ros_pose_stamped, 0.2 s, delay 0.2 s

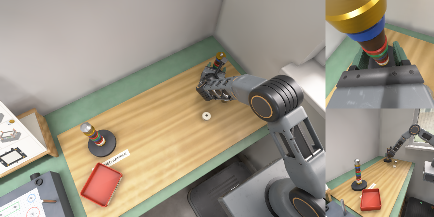R 646 -128 899, 53 -74 -40, -81 -58 0, 61. Base. Camera 264 374 1717, 37 -20 -91, -50 -86 -1
pose: {position: {x: 0.6456, y: -0.1280, z: 0.8991}, orientation: {x: 0.744, y: -0.383, z: 0.488, w: 0.250}}
gripper: {position: 0.0612}
base: {forward: 0.0000, left: 0.0000, turn_left: 0.000}

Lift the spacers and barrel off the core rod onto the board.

pose: {position: {x: 0.6455, y: -0.1277, z: 0.8992}, orientation: {x: 0.744, y: -0.382, z: 0.488, w: 0.250}}
gripper: {position: 0.0286}
base: {forward: 0.0001, left: 0.0000, turn_left: 0.000}
